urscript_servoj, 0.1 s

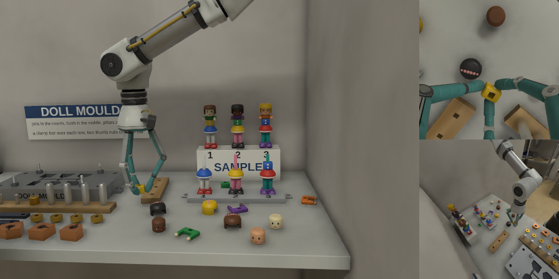R joints 41 80 -94 135 43 -63 -17, 279 -334 68, -1 0 -100, 10 99 0, 18, tips 0 -14 199, 14 8 200, -14 8 199. Torso joints 531. Base. Camera -541 -339 344, 96 -20 -20, -21 -98 -3
servoj([0.7229, 1.4035, -1.6448, 2.3610, 0.7582, -1.0934, -0.2927])
rq_move(229)
set_thumb([0.000, -0.014, 0.199])
set_index([0.014, 0.008, 0.200])
set_middle([-0.014, 0.008, 0.199])
set_torso([0.531])
set_base([0.000, 0.000, 0.0000])

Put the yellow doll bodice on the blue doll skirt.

servoj([0.7991, 1.5292, -1.5526, 2.3242, 0.9859, -1.0753, -0.3361])
rq_move(250)
set_thumb([0.000, -0.011, 0.198])
set_index([0.008, 0.004, 0.198])
set_middle([-0.008, 0.005, 0.198])
set_base([0.000, 0.000, 0.0002])
